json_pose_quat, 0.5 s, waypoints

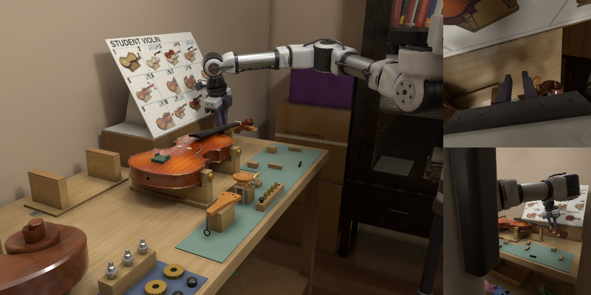R 834 -182 78, -4 -26 -97, -12 -96 26, 22. Base. Camera 342 1081 464, 34 -88 -33, -93 -36 0
{"arm": {"position": [0.834, -0.182, 0.078], "rotation": [0.131, 0.989, -0.064, -0.009], "gripper": 0.022}, "base": [0.000, 0.000, 0.000]}

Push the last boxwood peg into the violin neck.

{"arm": {"position": [0.827, -0.181, 0.079]}}
